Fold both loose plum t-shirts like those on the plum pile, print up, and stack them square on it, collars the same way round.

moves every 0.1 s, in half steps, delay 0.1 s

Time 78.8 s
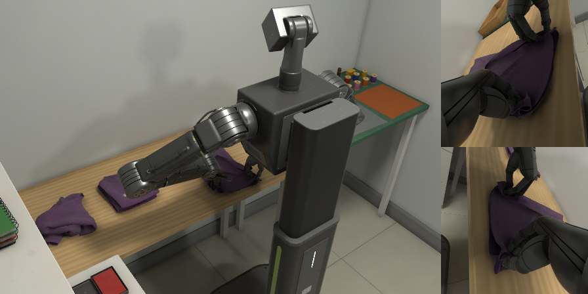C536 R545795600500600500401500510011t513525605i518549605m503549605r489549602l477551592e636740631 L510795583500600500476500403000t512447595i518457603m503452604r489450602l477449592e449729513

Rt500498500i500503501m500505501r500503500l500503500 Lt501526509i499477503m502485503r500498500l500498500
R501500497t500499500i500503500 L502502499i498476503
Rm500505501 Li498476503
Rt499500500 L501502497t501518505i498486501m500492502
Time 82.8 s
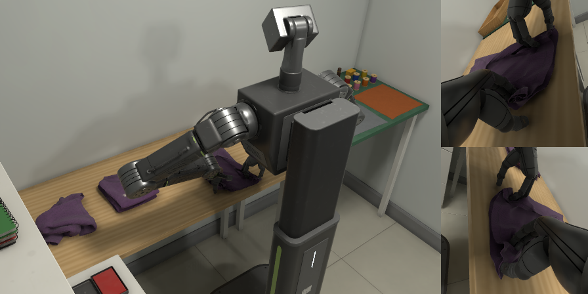C536 R545796600500600500401500510033t512517604i517562605m504561605r489562602l477564592e635740631 L510795583500600500476500403034t512483605i518436605m503437605r489437602l477436592e449729513

Rt501495500i500502500m499507501r501505500l500503500 Lt500503499i500497500m501495500r500498500l500497500
R502502499m499507501 Lt500502500
Rt501496500 Ll500498500
Rt500499500m500505501r500501500
Rt500502500m500504501r500499500 L499502498
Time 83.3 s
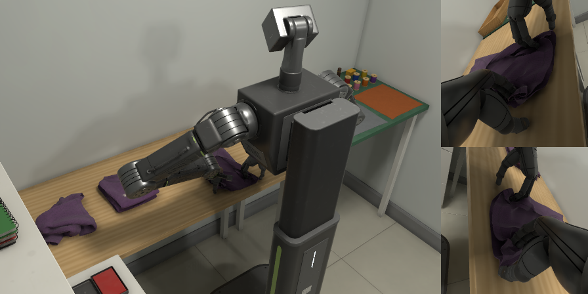C536 R545795600500600500401500510041t513512604i517564605m503566605r490567602l477567592e636740631 L510795583500600500476500403040t512486604i518433605m504434605r489435602l477433592e449729513

R500500500t500503500i500499500m500503501l500499500 Li500501500
Rt500511499i500495499m500498500r500493500l500494500 Lm500499501
Rt501518497i500491499m501495500 Li500502500
Rt501518496i500490498m501494499r499493500 L502500499m499500501
Rt500510498i500494499m500495499r500494500l500496500 Li500503500
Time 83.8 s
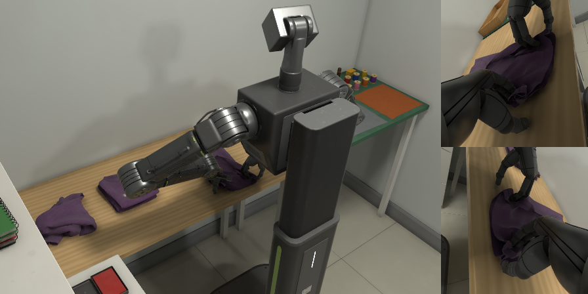C536 R545795600500600500401500510030t513520604i517560605m503565605r490562602l477563592e636740631 L509795583500600500476500403040t512486605i518433605m504434605r489435602l477433592e449729513

Rt500501500i500497500m500496500r500494500l500495500 Li499503500
R501500497t499496502i500500501r500495500 Lm499500500
Rt499495502r500496500l500496500
Rr500497500l500497500 Lm500500501
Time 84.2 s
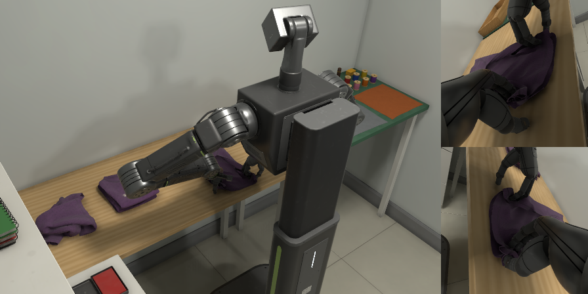C536 R545795600500600500401500510017t513527603i517555605m504559605r490554602l477557592e636740631 L510795583500600500476500403038t512486605i517435605m503435605r489435602l477433592e449729513

Rt500497501m500499501r500497500l500497500 Lm501500500
hold
R503490501500498500500t500498500 L498492496500502500500
R503470505500494500500m500499500r500499500l500499500 L493472495500508500500i500501500
R507454514500488500500 L487456491500514500500
R510448524501484502500 L476450487500518500500i501501500
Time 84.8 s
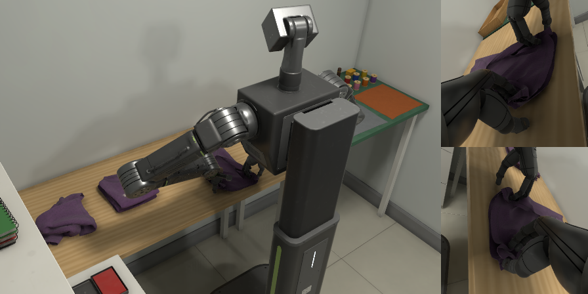C536 R545794601500600500400500509020t513524604i517555605m504558605r490552602l476554592e636740632 L509794583500600500475500403038t512486605i517436605m504435605r489435602l477433592e448728513

R516454537500482500500t500493501i500507501m500504500r500510500l500508500 L468456480500518500500i500499500
R522464549500480500500t500491501i500510501m500507500r500513500l501511500 L456466475500518500500i500499500
R530476561500478500500r500512500l501511500 L449476469500516500500
R533484568500480500500t500495500r500507500l500508499 L443484465500514500500
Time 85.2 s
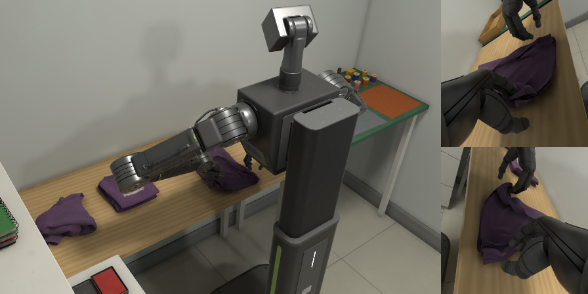C536 R547787606500600500400500500029t513519604i517560605m504561605r490558602l476559592e638732637 L504787580500600500466500406038t512486605i518436605m504435605r489435602l477433592e445719509

R530490561500484500500 L449490469500510500500
R520494541 L467494478
R511496522 L483498488
hold
